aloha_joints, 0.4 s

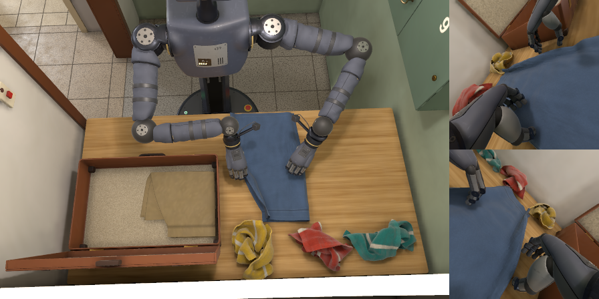R joints 69 10 -90 103 33 -85 82, 483 83 39, 0 0 -100, 98 20 0, 53, tips 15 13 124, 21 81 125, 4 82 125, -12 82 122, -27 82 109. L joints 71 77 -91 111 86 -37 -11, 480 307 37, 0 0 -100, -74 67 0, 50, tips 15 -14 124, 21 -79 125, 4 -79 125, -13 -80 122, -28 -82 109. Torso joints 652. Base. Camera 915 16 1402, -35 1 -94, 7 100 -2
[1.243, 1.348, -1.583, 1.931, 1.505, -0.646, -0.195, 0.52, 0.015, -0.014, 0.124, 0.021, -0.079, 0.125, 0.004, -0.079, 0.125, -0.013, -0.080, 0.122, -0.028, -0.082, 0.109, 1.210, 0.178, -1.571, 1.792, 0.568, -1.485, 1.430, 0.56, 0.015, 0.013, 0.124, 0.021, 0.081, 0.125, 0.004, 0.082, 0.125, -0.012, 0.082, 0.122, -0.027, 0.082, 0.109, 0.652, 0.000, 0.000, 0.000]

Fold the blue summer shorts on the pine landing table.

[1.229, 1.380, -1.578, 2.002, 1.255, -0.645, 0.176, 0.52, 0.015, -0.014, 0.124, 0.021, -0.079, 0.125, 0.004, -0.079, 0.125, -0.013, -0.079, 0.122, -0.028, -0.081, 0.109, 1.202, 0.113, -1.569, 1.768, 0.558, -1.530, 1.462, 0.50, 0.015, 0.015, 0.124, 0.021, 0.079, 0.125, 0.004, 0.080, 0.125, -0.012, 0.080, 0.122, -0.027, 0.082, 0.109, 0.652, 0.000, 0.000, 0.000]
